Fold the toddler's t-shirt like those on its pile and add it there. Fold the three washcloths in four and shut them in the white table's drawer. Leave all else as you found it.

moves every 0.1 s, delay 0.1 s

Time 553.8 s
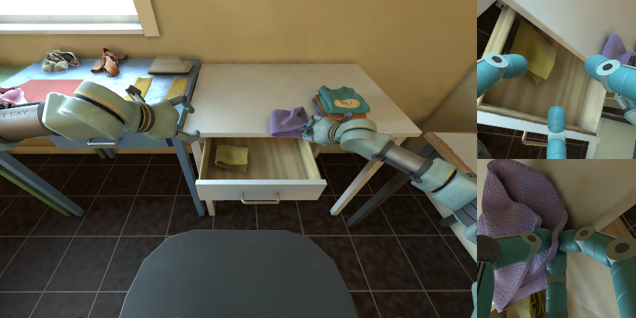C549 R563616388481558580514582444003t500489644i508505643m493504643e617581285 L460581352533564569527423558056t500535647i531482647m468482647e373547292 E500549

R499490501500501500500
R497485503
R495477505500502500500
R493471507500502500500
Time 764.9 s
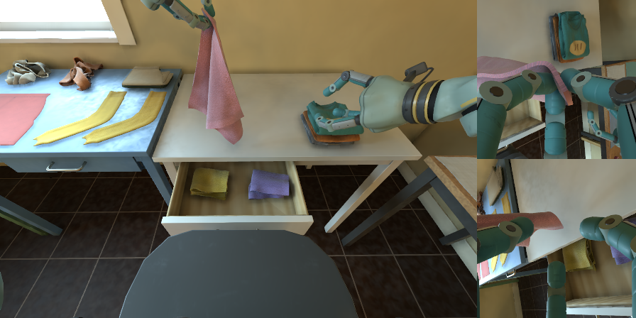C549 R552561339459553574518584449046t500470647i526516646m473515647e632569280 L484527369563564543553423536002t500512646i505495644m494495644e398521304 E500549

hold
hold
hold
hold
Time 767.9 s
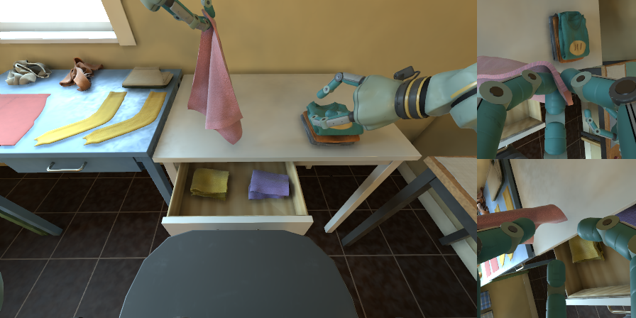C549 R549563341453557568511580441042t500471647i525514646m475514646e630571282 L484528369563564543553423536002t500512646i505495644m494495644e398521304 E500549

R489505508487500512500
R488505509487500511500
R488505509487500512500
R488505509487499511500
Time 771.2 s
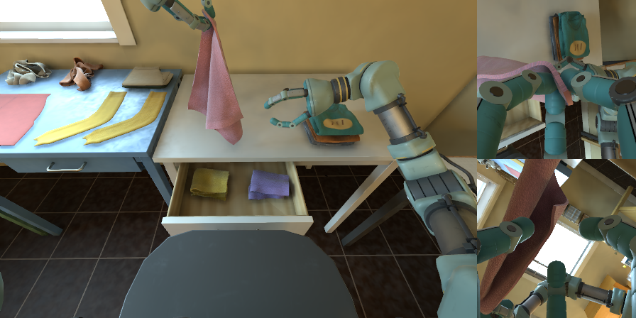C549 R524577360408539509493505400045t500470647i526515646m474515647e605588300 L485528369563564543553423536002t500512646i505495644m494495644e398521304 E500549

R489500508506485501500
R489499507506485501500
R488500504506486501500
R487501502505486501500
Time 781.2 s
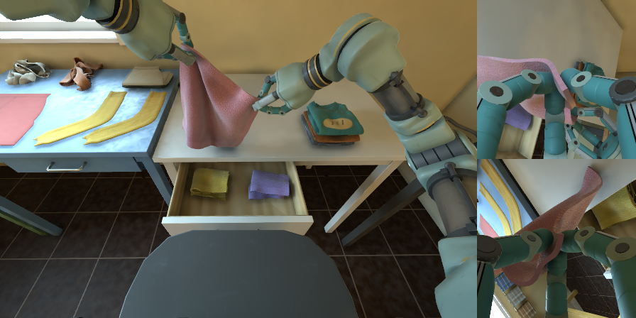C549 R514571356445571544504555417004t500488644i508505643m493504643e599570310 L471542360533561572526421555002t500512646i505496645m495495644e386516294 E500549

R506486493508510492500 L496507491501491500500
R506486493508510491500i491494495 L496508491501491500500
R506485492508510491500 L496508491501491500500
R505484492508509491500 L496507491501490500500
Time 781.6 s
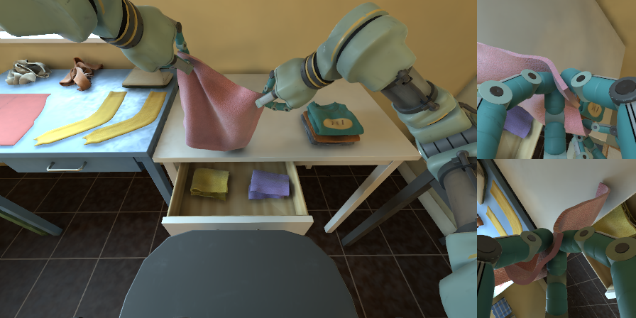C549 R516567355458571557500563422003t500488644i507505643m493504643e600562312 L469545357525560576520420556002t500512646i506496645m495495644e387514294 E500549

R505484492508510491500t500509496 L496508491500490499500
R505484492508510491500 L496508491500491499500
R505484491509510491500 L496508491500491500500
R505484492509510491500i490494494m510494495 L495507491501491500500
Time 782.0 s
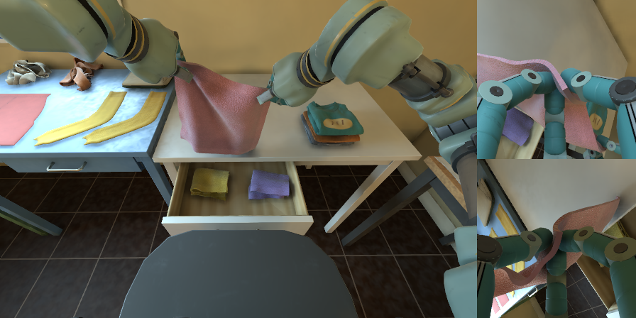C549 R518562353473568568499570429003t500488645i507504643m493504643e598550313 L467548355517559579513419558002t500512646i506496645m495495644e389512294 E500549

R505484492508510491500 L496507491501490500500t500488494
R505485492508510491500 L496507491501491500500
R505486492507509492500t500510495m511494494 L496507491501491500500
R505488493507508493500e488473499 L497506492501492500500
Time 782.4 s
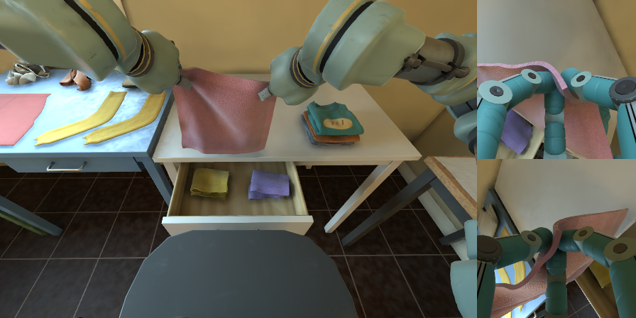C549 R521557351489563577499577436003t500488645i507504644m493504643e594536313 L466550352508558581506419558002t500512646i506496645m495495644e392508294 E500549

R504490495505506495500 L497505494501494500500
R503492496504505496500 L498503495500496500500
Ri489494493
L500500498500499500500
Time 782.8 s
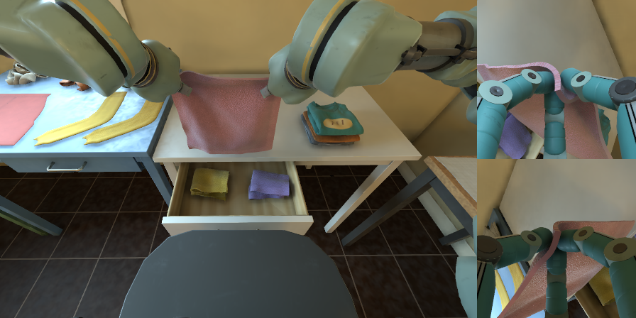C549 R522553349499558581499581442003t500488645i507504644m493504643e591527313 L464553350502557582502418557002t500512646i506496645m495495644e395506295 E500549

hold
hold
hold
hold
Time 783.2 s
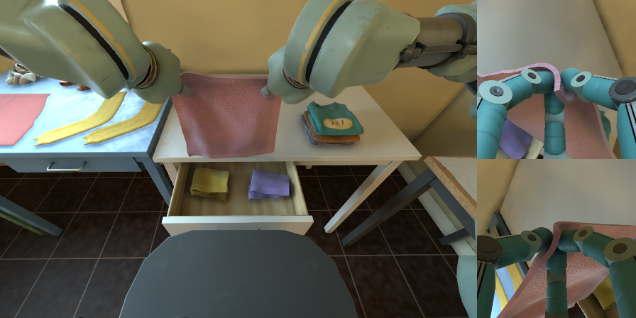C549 R523553349501557582499582443003t500488645i507504644m493504643e590525312 L464553350501557582501418557002t500512646i506496645m495495644e395505295 E500549

hold
L501498498
hold
hold
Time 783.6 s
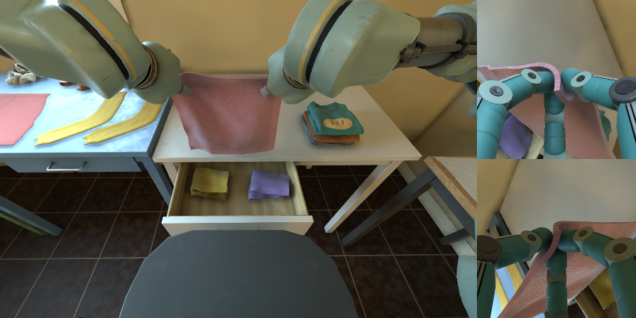C549 R523553349501558582499582442003t500488645i507504644m493504643e590525312 L464553350501557582501418557002t500512646i506496645m495495644e395505295 E500549

L501499499
hold
hold
hold
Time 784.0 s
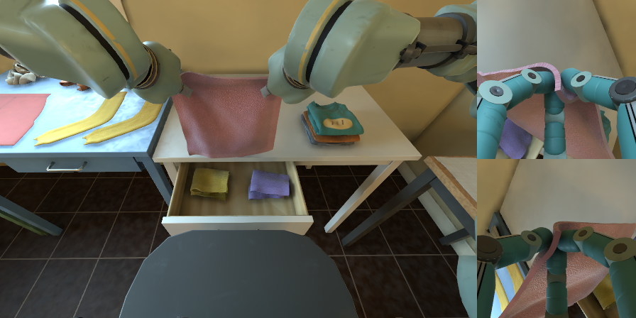C549 R523553349501558582499582442003t500488645i507504644m493504643e590525312 L464553350501557582501418557002t500512646i506496645m495495644e396505295 E500549

hold
hold
hold
hold
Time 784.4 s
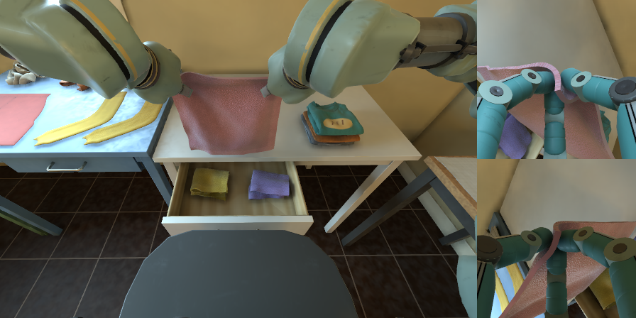C549 R523553349501558582499582442003t500488645i507504644m493504643e590525312 L464553350501557582501418557002t500512646i506496645m495495644e396505295 E500549

hold
hold
hold
hold
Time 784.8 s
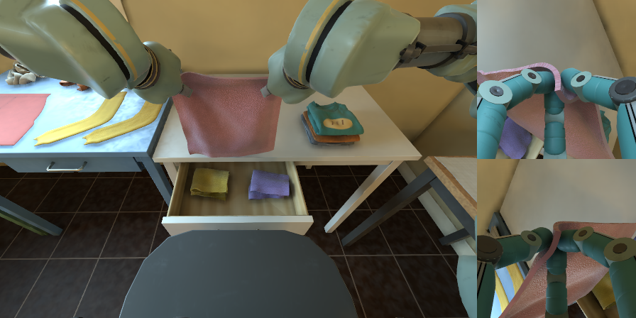C549 R523553349501558582499582442003t500488645i507504644m493504643e590525312 L464553350501557582501418557002t500512646i506496645m495495644e396505295 E500549

hold
hold
hold
hold
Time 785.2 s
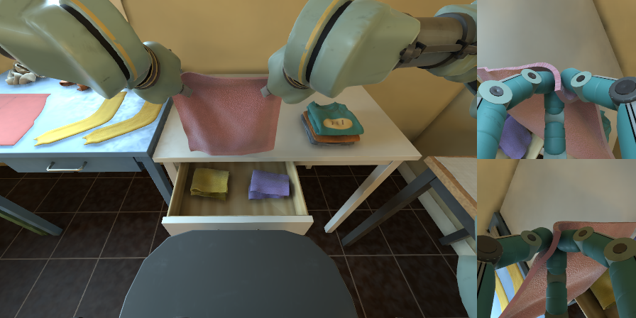C549 R523553349501558582499582442003t500488645i507504644m493504643e590525312 L464553350501557582501418557002t500512646i506496645m495495644e396505295 E500549

hold
hold
hold
hold
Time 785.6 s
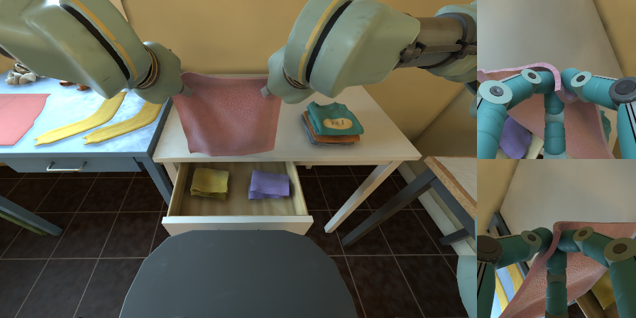C549 R523553349501558582499582442003t500488645i507504644m493504643e590525312 L464553350501557582501418557002t500512646i506496645m495495644e396505295 E500549

hold
hold
hold
hold
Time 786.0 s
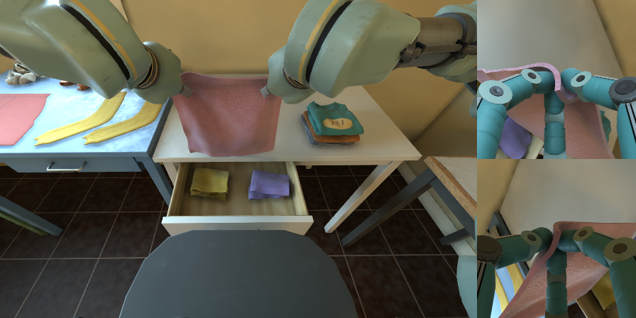C549 R523553349501558582499582442003t500488645i507504644m493504643e590525312 L464553350501557582501418557002t500512646i506496645m495495644e396505295 E500549

hold
hold
hold
R500500497 L500500497499500500500
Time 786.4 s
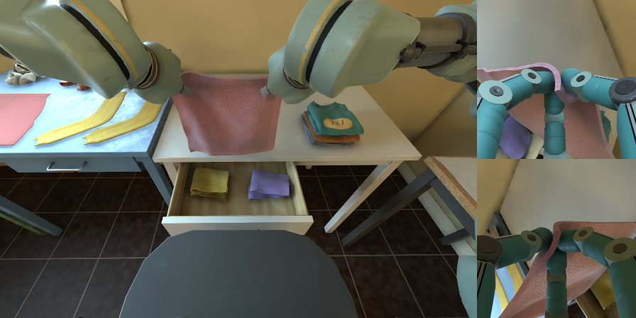C549 R523553349501558582499582442003t500488645i507504644m493504643e590525312 L464553350501557582501418557002t500512646i506496645m495495644e396505295 E500549

R500501495498500500500 L500501496498500500500
R500503493497500500500 L500502493497500500500
R500504491495500500500 L500504491496500500500
R500506489494500500500 L501505489494500500500
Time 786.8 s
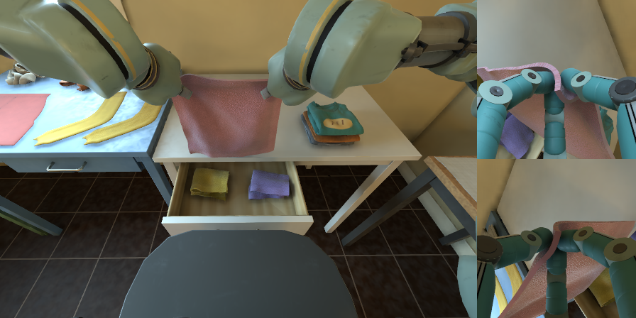C549 R522554348501559580499580441003t500488645i507504644m493504643e590525312 L464554349501559580501420559002t500512646i506496645m495495644e396505295 E500549

R500506488493500500500 L501507488493500500500
R500508489493500500500 L501507490493500500500
R500509491493500500500 L500509492493500500500
R500512495 L500511495
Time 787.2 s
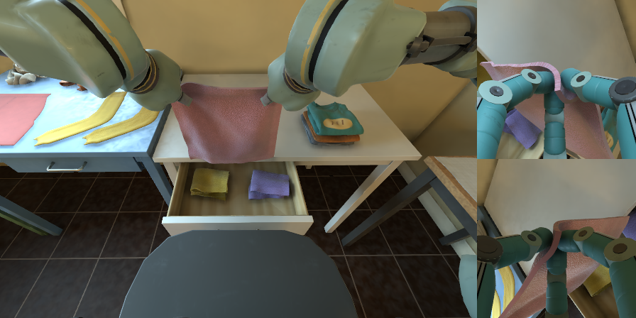C549 R522557344501566575499575434003t500488645i507504644m493504643e590523312 L464557345501565576501424565002t500512646i506496645m495495644e396504294 E500549

R500514498497500500500 L500514498497500500500
R501517501 L500517501
R501518502 L500519503
R501520504 L500520504
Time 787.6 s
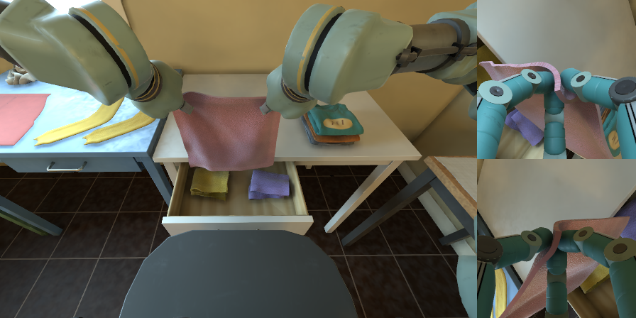C549 R522562344501568573499573432003t500488645i507504644m493504643e590526312 L464562345501568573501427568002t500512646i506496645m495495644e396506296 E500549

R500520505e500525507 L501520504
R500519506e500527507 L501519505
R500518506e500526506 L501518506
R500515508501500500500e501524505 L500515508501500500500
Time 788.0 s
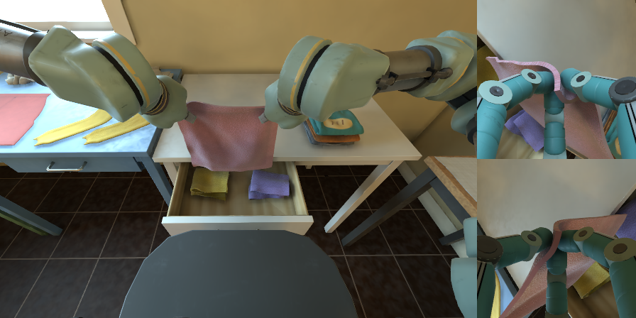C549 R522569346501568573499573432003t500488645i507504644m493504643e590533314 L464569347501568573501427568002t500512646i506496645m495495644e396511299 E500549

R500513509e501526505 L500513510
R501510513502500500500e501527504 L500511513502500500500
R501509517e501527503 L500509517
R501508521503500500500e501528502 L500508521502500500500
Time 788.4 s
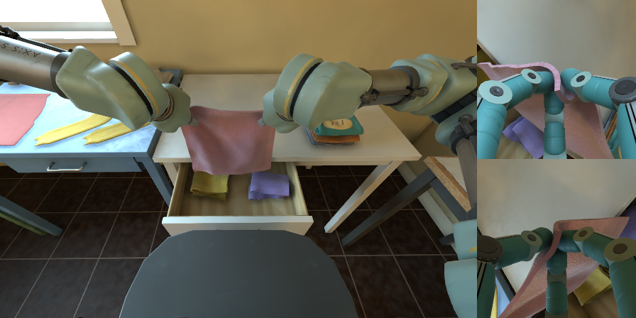C549 R523574352500568574500574432003t500488645i507504644m493504643e592540318 L465574352500567574500426567002t500512646i506496645m495495644e398515303 E500549

R500507524e500530502 L500507525502500500500e501516508
R500507526503500500500 L501507527503500500500
R500506528 L501505528
R501507529503500500500 L501507528503500500500
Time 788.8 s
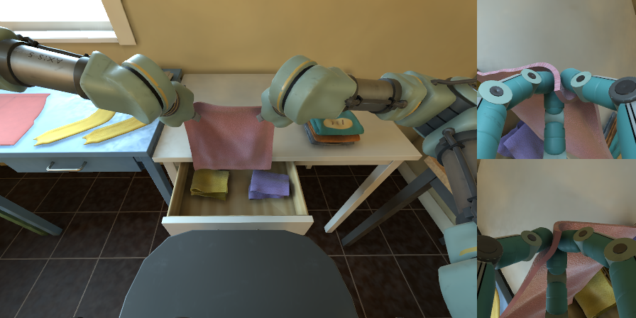C549 R523577359501566575499575434003t500488645i507504644m493504643e591549317 L464577360501566575501425566002t500512646i506496645m495495644e397520305 E500549

R501507529 L500507529
R500507528503500500500 L500507528503500500500
R500507526 L500508527
R500508525503500500500 L501508525502500499500
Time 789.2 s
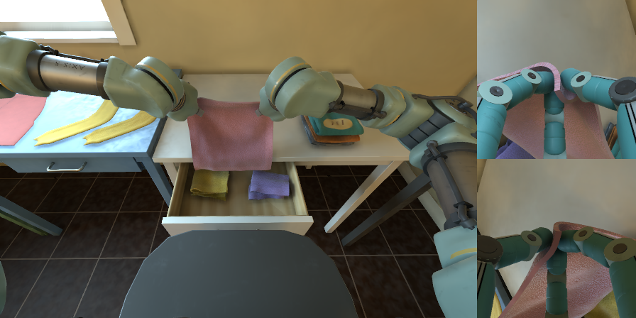C549 R523580370501564577499577436003t500488645i507504644m493504643e590558317 L464580370501564577501423564002t500512646i506496645m495495644e398526308 E500549

R501509524 L500509524502500500500
R500510523503500500500 L500510523502500500500
R500510523 L500510523503500500500
R500511522503500501500 L501511523
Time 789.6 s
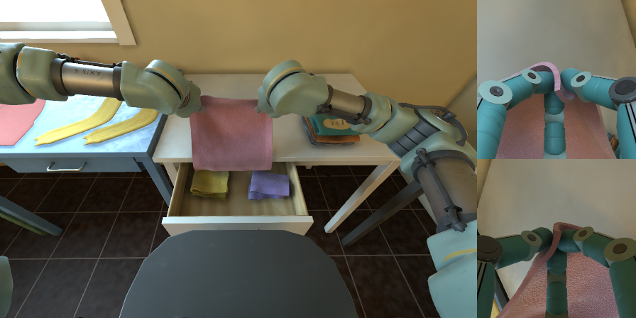C549 R523584378502562578499578438003t500488645i507504644m493504643e588564317 L465584379501562578501422562002t500512646i506496645m495495644e399531310 E500549

R501511523 L501511523503500500500
R501512522502500500500 L501512523
R501512522502499500500 L500511522502500500500
R500511522503499500500 L500511522502500500500
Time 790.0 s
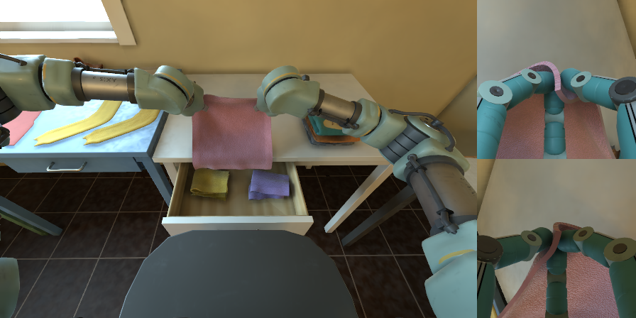C549 R523588387501560580499580440003t500488645i507504644m494504643e587568317 L465589388501560580501420560002t500512646i506496645m495495644e401536313 E500549

R500511522 L500511522502500500500
R500510520502500500500 L501511520502500500500
R500509518502500500500 L500509518502500500500
R500507514 L500507514502500500500
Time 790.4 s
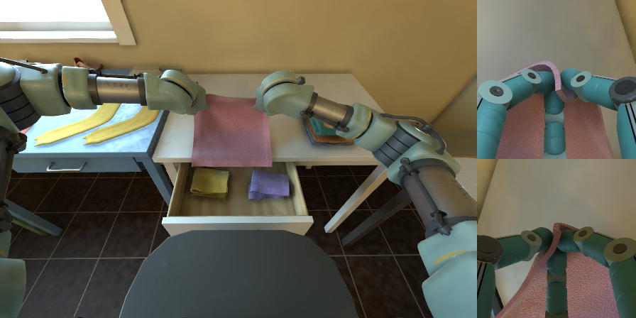C549 R523593395501559581500581441003t500488645i507504644m493504643e585571317 L465593395501559581501419559002t500512646i506496645m495495644e404541315 E500549

R500504510 L500504510
R501502505501500500500
hold
hold
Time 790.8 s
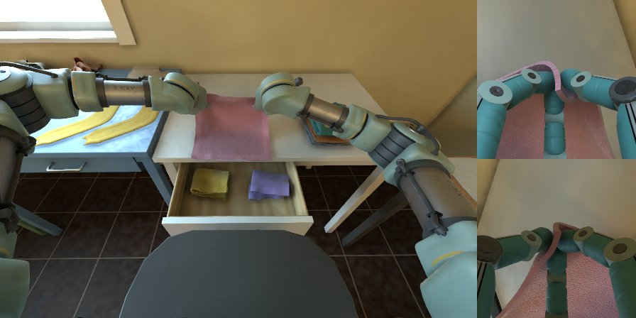C549 R523594398501557582499582443003t500488645i507504644m494504643e584572317 L465595399501558582501418558002t500512646i506496645m495495644e405543316 E500549

hold
R500498498 L500499499
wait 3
R500500498 L500500498
R500503497 L500503497
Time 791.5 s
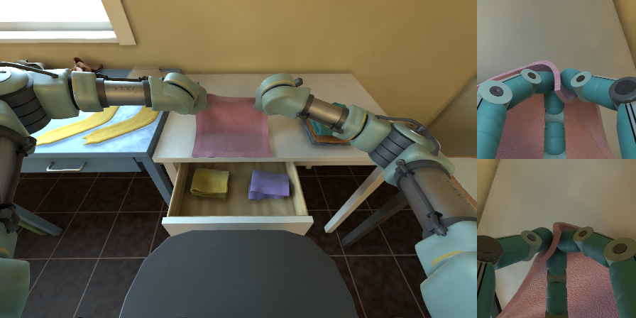C549 R523595398501557582500582443003t500488645i507504644m494504643e584572317 L465595399501558582501418558002t500512646i506496645m495495644e405543316 E500549

R500508495 L500507495
R500511494 L499511494
R500514493 L499515493
R500516492 L499517492
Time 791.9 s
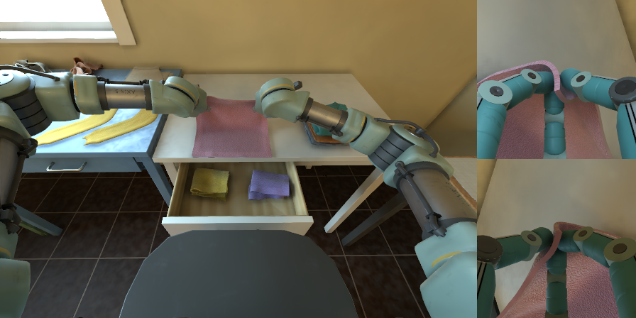C549 R523597397501557582500582443003t500488645i507504644m494504643e584574317 L465597398501557582501418557002t500512646i506496645m495495644e405545316 E500549

R500516491 L499516490
R501514489 L499513489
R501510487 L499510487
R500508485 L500508485
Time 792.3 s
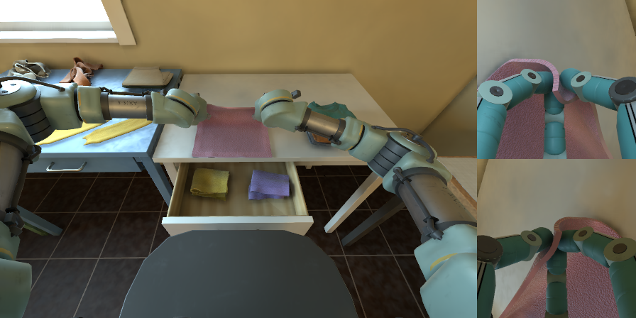C549 R523603395501557582500582443003t500488645i507504644m493504643e585578315 L464603395501558582501418558002t500512646i506496645m495495644e404549316 E500549

R500506483 L500507483
R500506481 L500506480
R500506479e503512495 L500505479
R500505478 L500505479
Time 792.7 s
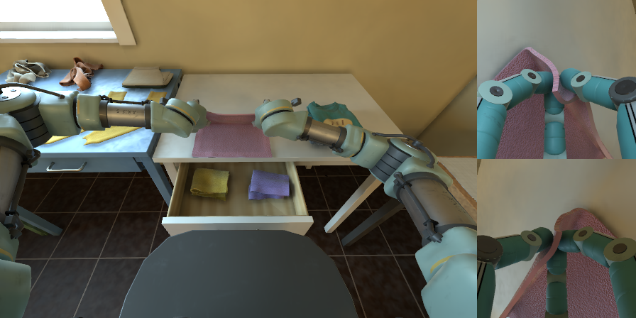C549 R523606389501557582500582443003t500488645i507504644m493504643e587581314 L464606390501558582501418558002t500512646i506496645m495495644e402551315 E500549

R500504479 L500505479
R500505479 L500505480
R500506480500501500500 L500506480
R500506480 L500506481501501500500
